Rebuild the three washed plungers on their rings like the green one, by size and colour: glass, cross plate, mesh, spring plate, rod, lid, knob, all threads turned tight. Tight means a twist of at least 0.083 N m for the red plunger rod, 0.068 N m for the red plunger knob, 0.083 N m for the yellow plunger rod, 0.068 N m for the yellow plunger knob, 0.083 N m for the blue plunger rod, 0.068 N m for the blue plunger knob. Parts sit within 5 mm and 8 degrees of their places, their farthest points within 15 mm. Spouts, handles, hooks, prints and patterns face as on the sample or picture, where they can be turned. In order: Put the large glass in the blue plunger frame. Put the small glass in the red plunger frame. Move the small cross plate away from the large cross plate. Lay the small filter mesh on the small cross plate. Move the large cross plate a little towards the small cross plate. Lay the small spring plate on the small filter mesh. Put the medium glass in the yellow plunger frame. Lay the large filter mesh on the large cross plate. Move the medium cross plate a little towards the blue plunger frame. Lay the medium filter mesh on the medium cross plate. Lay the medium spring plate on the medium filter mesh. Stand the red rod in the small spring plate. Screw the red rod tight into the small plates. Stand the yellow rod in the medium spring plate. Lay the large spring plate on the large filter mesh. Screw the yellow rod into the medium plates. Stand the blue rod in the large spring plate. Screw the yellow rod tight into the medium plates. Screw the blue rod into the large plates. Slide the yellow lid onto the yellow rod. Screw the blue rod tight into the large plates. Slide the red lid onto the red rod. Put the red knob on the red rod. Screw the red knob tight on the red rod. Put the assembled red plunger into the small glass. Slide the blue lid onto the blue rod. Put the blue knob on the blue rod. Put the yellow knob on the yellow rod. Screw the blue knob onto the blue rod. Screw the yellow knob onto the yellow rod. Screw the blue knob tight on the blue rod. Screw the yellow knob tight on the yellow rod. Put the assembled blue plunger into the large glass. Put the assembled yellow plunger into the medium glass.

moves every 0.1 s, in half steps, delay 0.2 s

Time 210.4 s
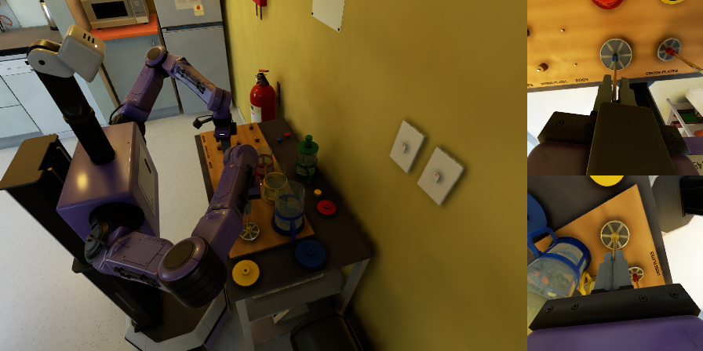C544 R480672387500600501400500504005e466607305 L459665454500600500509500400015e399600512

L500498500500360500500e485450468
L500498500501362498500
R500498500500500500500 L500500500501378498500e486456466
L500500500501398498500
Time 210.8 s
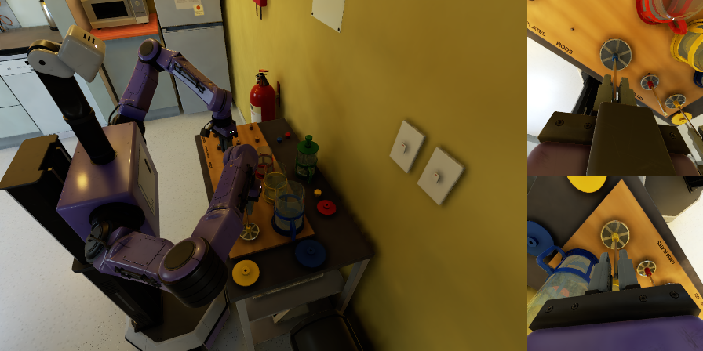C544 R481672387500600500403500526016e467607305 L459665454500600500576500435015e397592507

L500500500500434500500
R500500500
L500500500500488500500
hold
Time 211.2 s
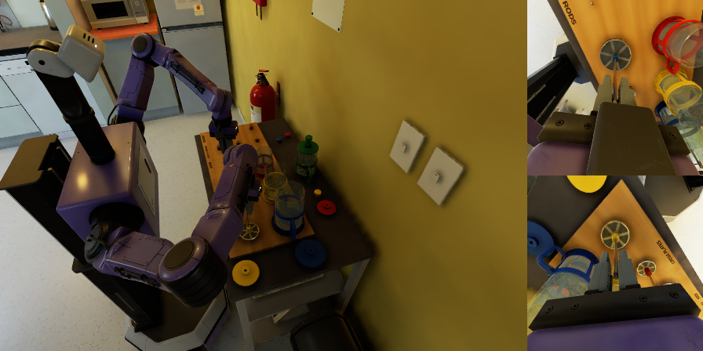C544 R480672387500600500403500526016e467607305 L459665454500600501599500483015e395585501

L499500502
hold
R500492500 L500500500500500500485
R500478500 L500500500
R500452500 L500500500500514500500
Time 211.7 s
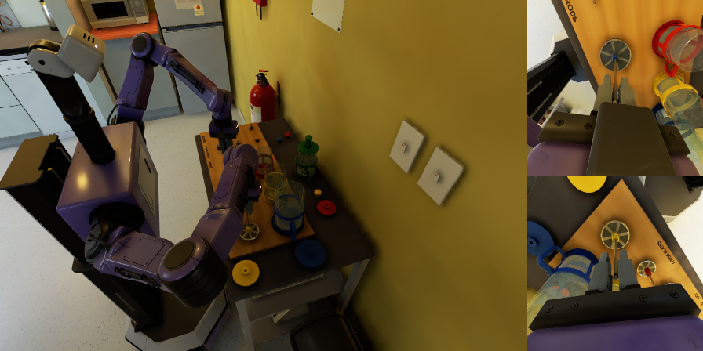C544 R481672387500600500403500526016e467607305 L459665454500600501599500486015e395584501

R500422497 L500500500500538500500e503518518
R498426480494492501526 L500500500500572500500
R495462455488480503500 L500500500500604500500e513544538
R494514431479470504500 L500500500500624500500
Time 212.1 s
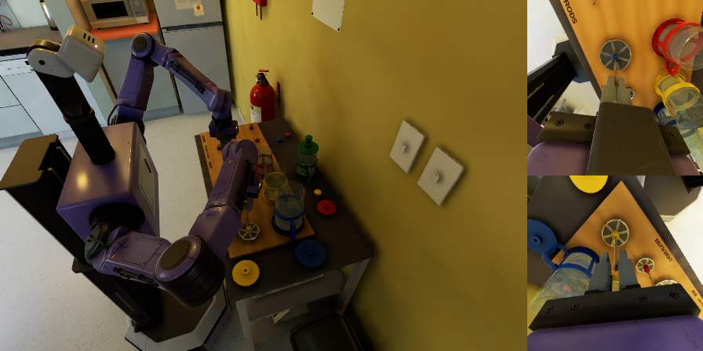C544 R481666387500600500403500525016e465604305 L459665454500600501598500480005e395585501

R492554417475464506500 L500500500500634500500e516554541
R493576413473462504500 L500500500499638502500
R494586411473460502500 L500500500499640502500e515554532
R494592411474460500500 L500500500499640502500
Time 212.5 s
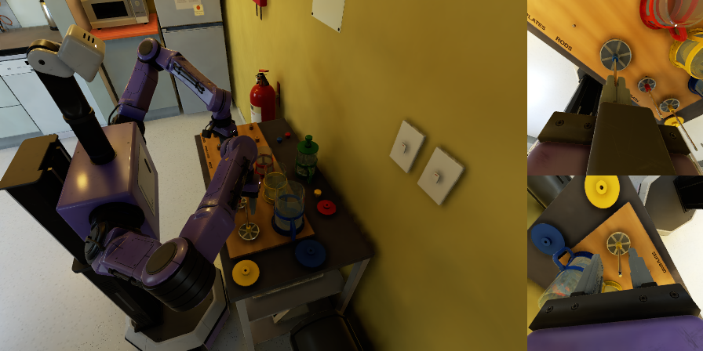C544 R480664379499600492401500513042e462603301 L459665454501600501569500428005e397592507

R494598411473460499500 L500500500500640500500e516550525
R493600415474462497500 L498500499500640500500
R495604419475464496500 L498500499500640500500e515546520
R497594433480470497500 L500500500502640501500
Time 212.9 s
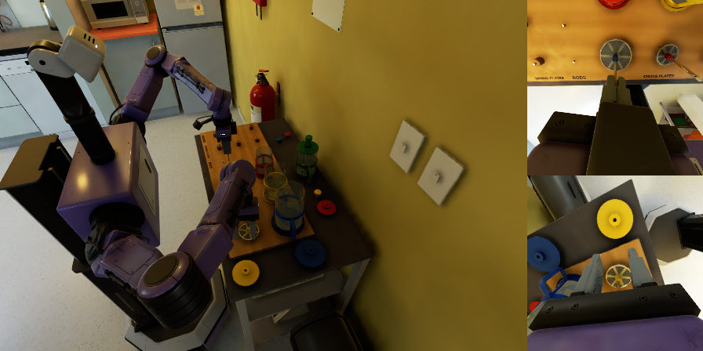C544 R479678364502597478400500491042e461606297 L459665454501600500499500400005e399600512

R497576452485478496500 L500500500502640501500e517546514
R498550470491486498500 L500500500502640501500
L499500502500640500500
L499500502500640500500e513540510
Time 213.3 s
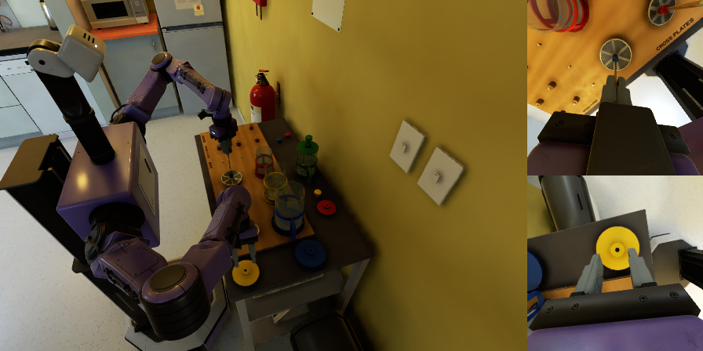C544 R479693353509594467404500473042e461609295 L459665454501600500430500429005e401607515

L499500502500640500500
L500500500500640500500
L500500500500640500500e513540506
L500500500501640498500
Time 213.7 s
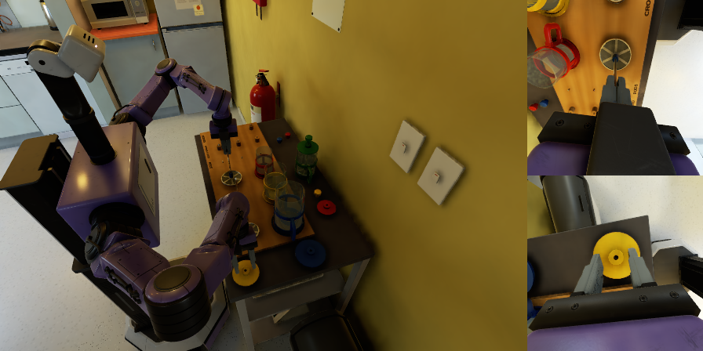C544 R479697351510593466404500470042e461610295 L459665454500600499400500498005e403614517

L500500500501640498500
L500500500501640498500e515544504
L502500501500640500500
L502502501500640500500
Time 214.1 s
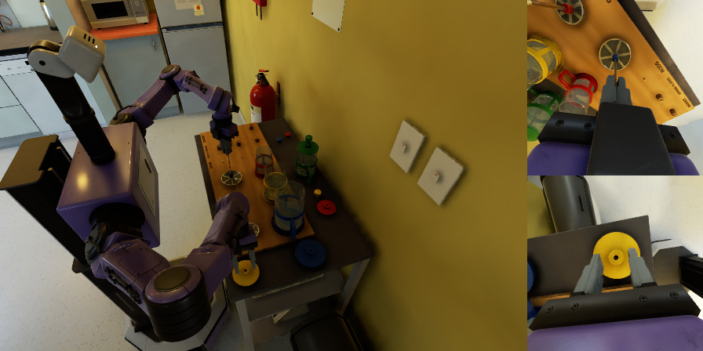C544 R479697351510593466404500470042e461611295 L459665454499600500427500568005e405620517

L502500501500640500500
L500500500498640499500e510542500
L500500500498640499500
L500502500498640499500e512550497
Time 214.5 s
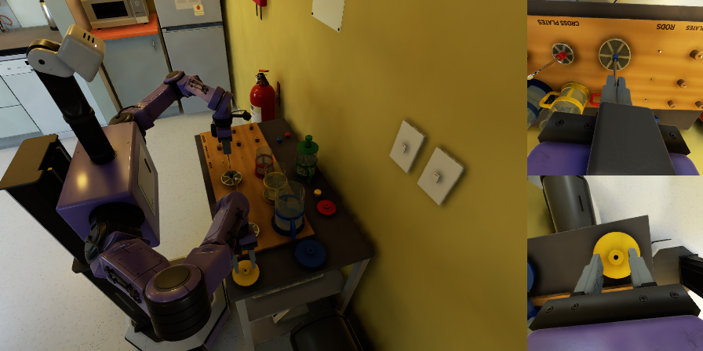C544 R479697351510593466404500470042e462610295 L459665454499600500495500600005e407626518

L500500500498640499500
L500500500498632499500
L500500500498614499500e512544492
L501500498500584500500
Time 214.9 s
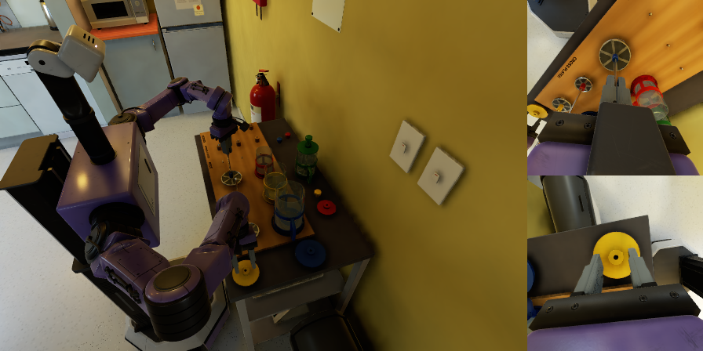C544 R479697351510593466404500470042e461610295 L459665454499600501566500575005e409633517

L501502498500550500500
hold
hold
hold
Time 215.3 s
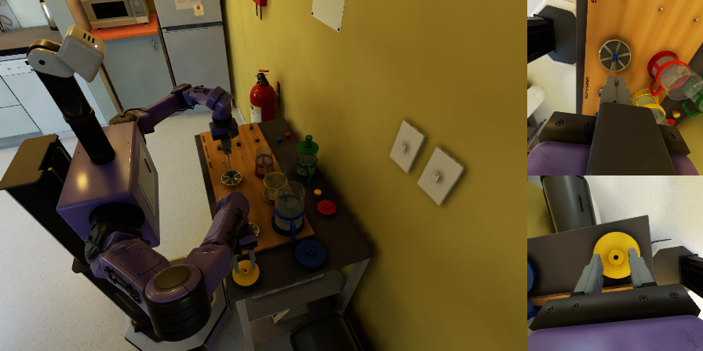C544 R479697351510593466404500470042e461610295 L459665454499600501595500530005e411638516

hold
R500510500 L500500500498500499510
R499522502 L500500500498496499500
R499530502 L500500500498474499500
R499530502 L500500500500446500500
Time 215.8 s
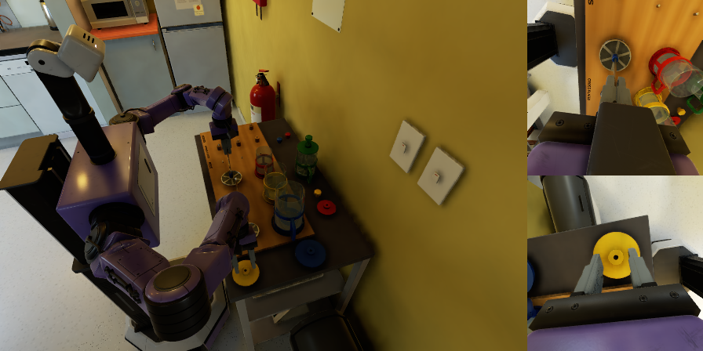C544 R479697351510593466404500470042e462610295 L459665454500600501596500527005e411638516

R500522500 L501500498500410500500
R500512500500500500481 L500500500500384500500
L500500500498368499500e485458506
L500500500498362499500
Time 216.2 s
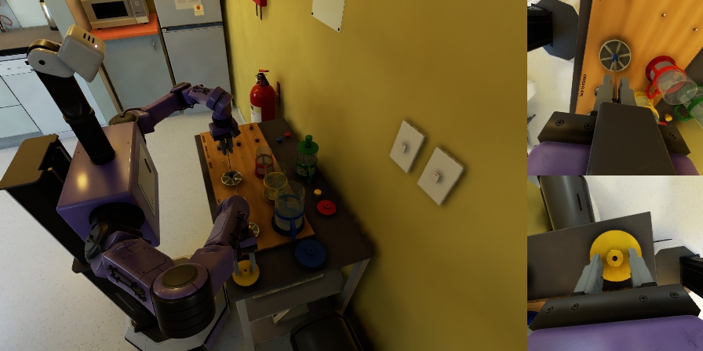C544 R479701351510593466404500470042e463612296 L459665454499600501588500548015e410636517

L498500499498362499500e488464503
L500498500500360500500
L500498500500360500500
L500500500500360500500e487460500
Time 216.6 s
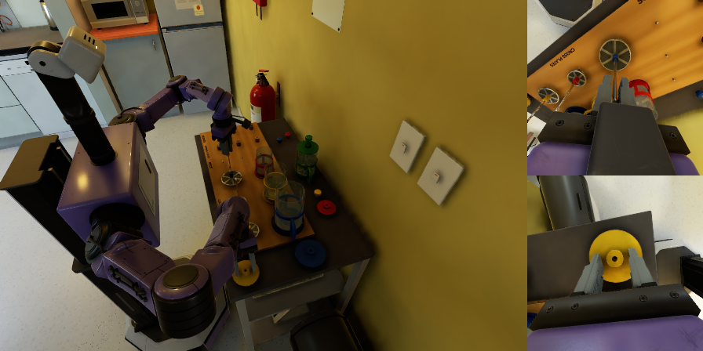C544 R479702352510593466404500470042e463613296 L459665454499600500533500595015e408629518

R500500500500500500496 L500500500500360500500
R500498500 L500500500500360500500e488466498
R502488501 L500500500500360500500
R502470504 L500500500500360500500
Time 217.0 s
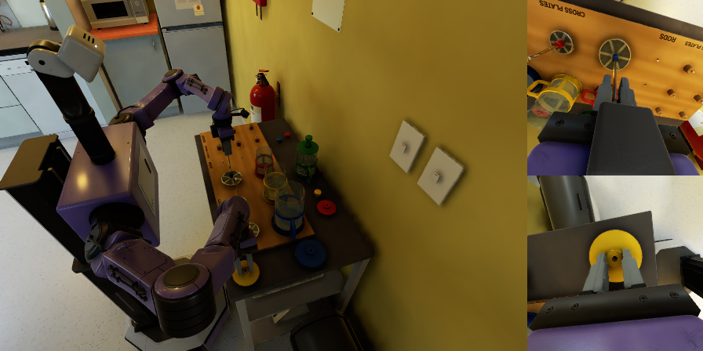C544 R479702352510593466404500470025e464612296 L459665454499600500458500591015e406623518

R509440515 L500500500500360500500e489464494
R516414528 L500498500500360500500
R526394544 L500498500500360500500
R532384556 L500498500500360500500e488464493
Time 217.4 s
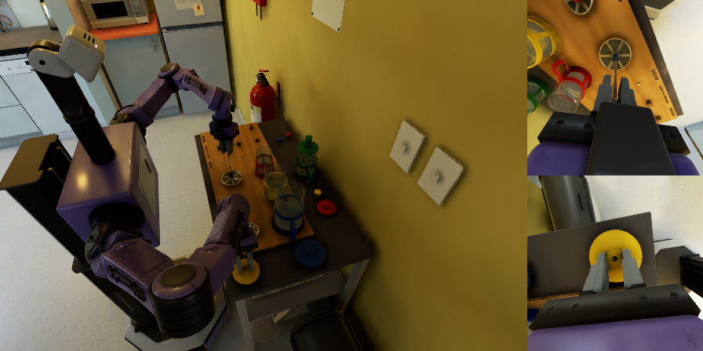C544 R479698352510593466404500470025e463611296 L459665454500600499406500535015e404616517

R536382564 L500500500500360500500
R539382570 L499500502500360500500
R541386574 L499500502500360500500e487460487
R544388576 L499500502500360500500
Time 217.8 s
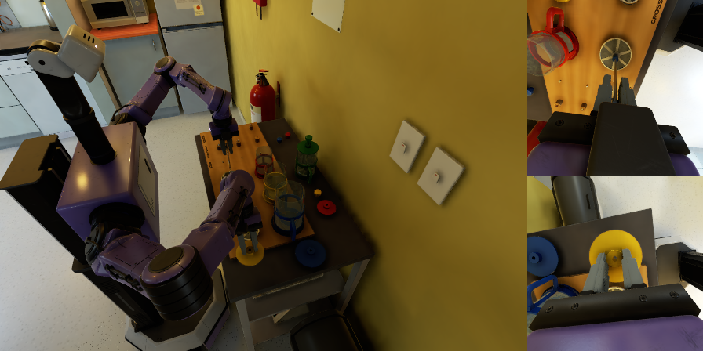C544 R484681360510593466404500470025e462603301 L460665454500600500408500460015e402610516

R544396576 L500500500500360500500
R543406575 L500500500500360500500e487456482
R535430561 L500498500500360500500
R527452547501500498500 L500498500500360500500e486458479
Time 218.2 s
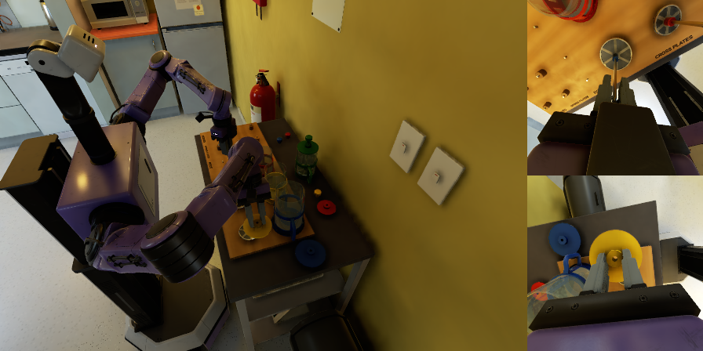C544 R490663372510593466404500471025e462594312 L459665454500600500462500407015e400604513

R514476527 L500498500500360500500
L500500500501360498500e485452470
R503496502 L500500500501360498500
L498500499501364498500e483450463
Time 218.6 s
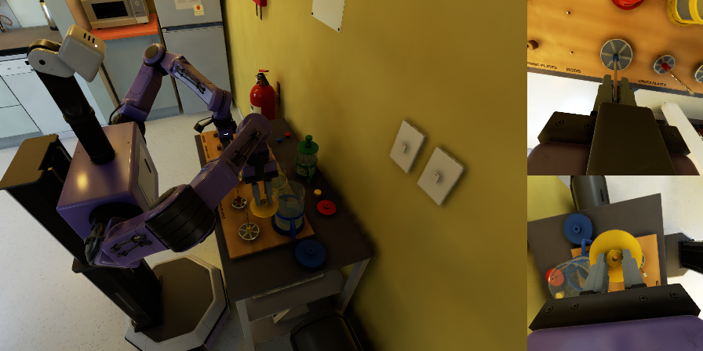C544 R495653381510593466404500471025e462590321 L459665454500600500537500407015e398596510

L500498500500378500500
L500498500498398499500
L502498501498432499500e491476480
L500500500
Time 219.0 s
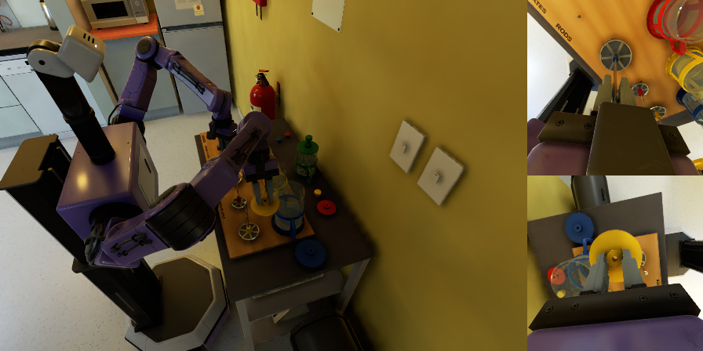C544 R495653381511593466404500471025e462590321 L459665454500600501591500458015e396588504

hold
hold
hold
hold
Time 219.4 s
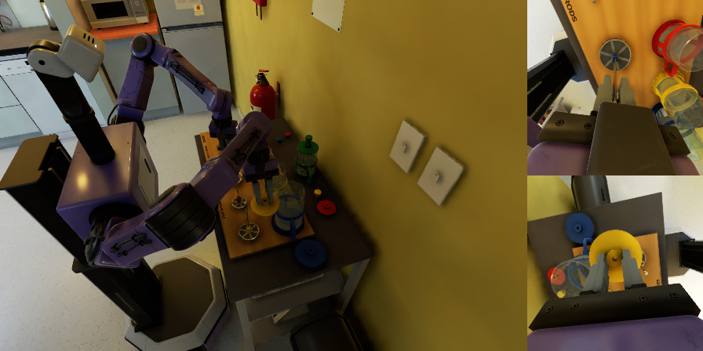C544 R495653381511593466404500471025e462590321 L459665454500600500599500486015e395585501

R489500504 L500500500500500500485
R474500510 L500500500500504500500
R448502523 L500500500500526500500
R428502532 L500500500500554500500e508522519
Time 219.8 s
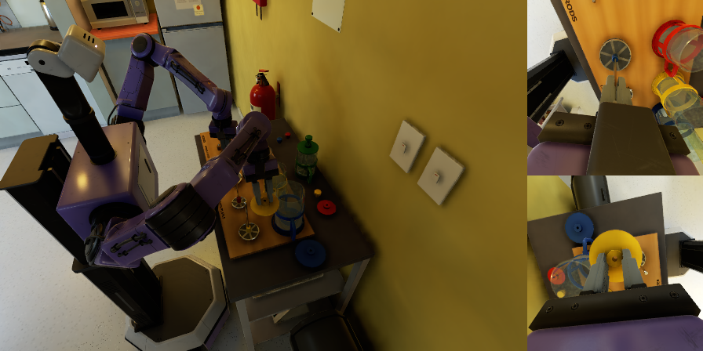C544 R495653381511593466404500471025e462590321 L459665454500600500599500486005e395585501

R423504536 L500500500500590500500
R431506532 L500500500500614500500e513548538
R455514521 L500500500500630500500
R477520510 L500500500500638500500e516556538
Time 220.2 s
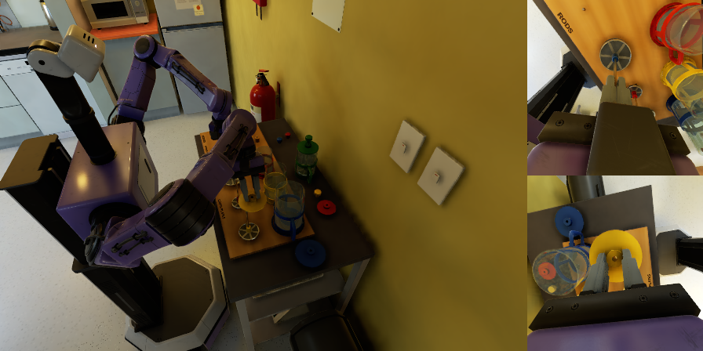C544 R484653386511593466404501470025e461589323 L459665454500600501590500457005e395587503

R492518504 L500500500500640500500
L500500500500640500500e515552532
L500500500500640500500
L500500500500640500500e516550525
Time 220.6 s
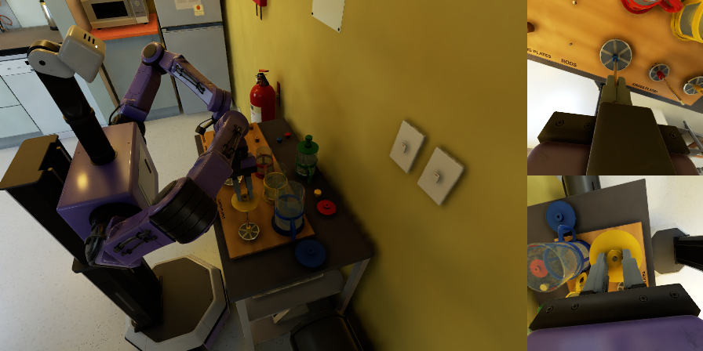C544 R480656388511593466404500471025e462590325 L459665454500600500536500407005e398596509

L500500500500640500500
L500500500500640500500
L500500500500640500500e513544516
L500500500500640500500
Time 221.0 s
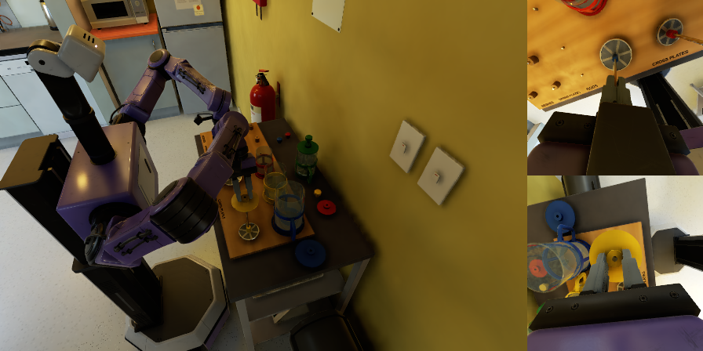C544 R480656388511593466404500471025e463590325 L459665454500600500461500408005e400603513

L500500500500640500500
L500500500500640500500e514542511
L500500500500640500500
L500500500500640500500
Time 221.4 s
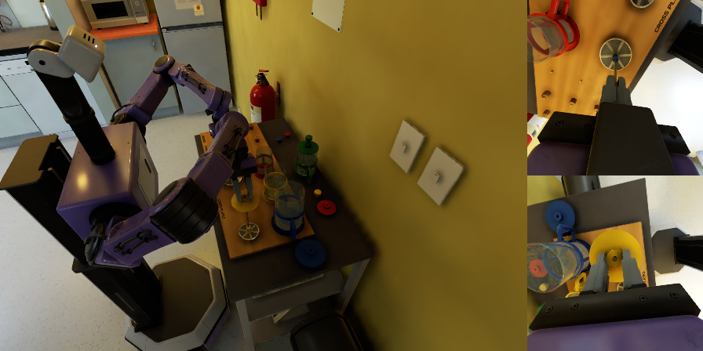C544 R480656388511593466404500471025e463590325 L459665454500600499408500461005e402610516

L500500500500640500500e511540509
L500500500500640500500
L500500500500640500500e513544506
L500500500500640500500
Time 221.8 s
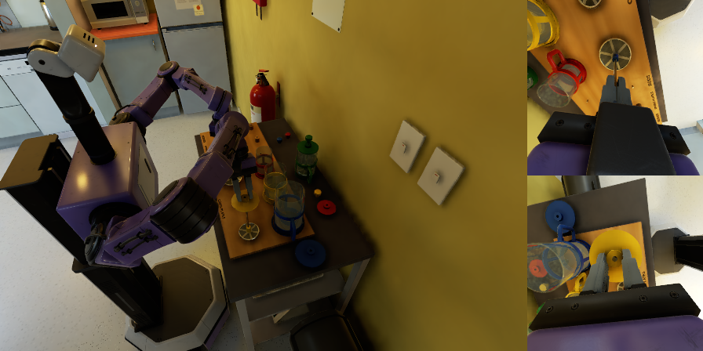C544 R480656388511593466404500471025e463590325 L459665454499600499407500536005e404616517

L500500500500640500500
L500500500500640500500e514542501
L500500500500640500500
L500500500498640499500
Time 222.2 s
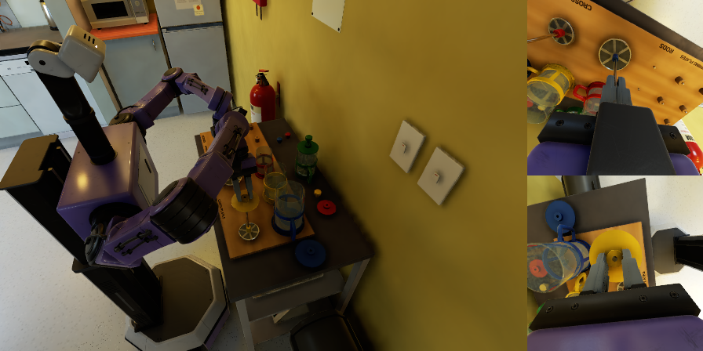C544 R480656388511593466404500471025e462590325 L459665454499600500458500591005e406622518

L500500500498640499500e510544500
L500500500498640499500
L500500500500640500500
L500500500500638500500e514548496
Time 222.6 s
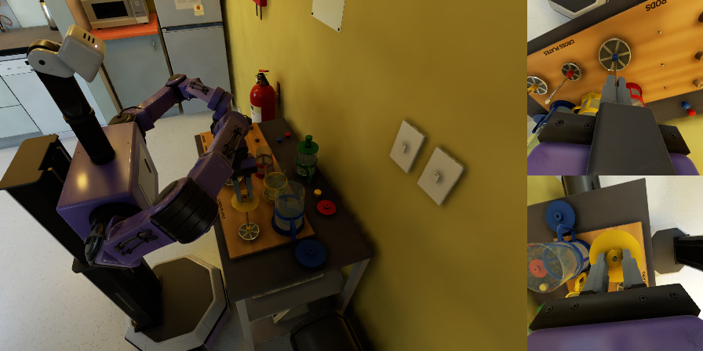C544 R480656388511593466404500471025e463590325 L459666454499600500533500594005e408628518

L500500500500622500500
L500500500500602500500
L500500500500566500500
hold
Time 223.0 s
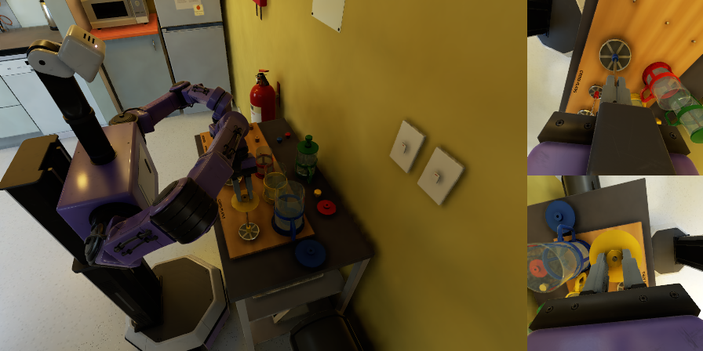C544 R480656388511593466404500471025e463590325 L459666454499600501588500548005e410636517

hold
hold
hold
R500502500 L500500500500500500510
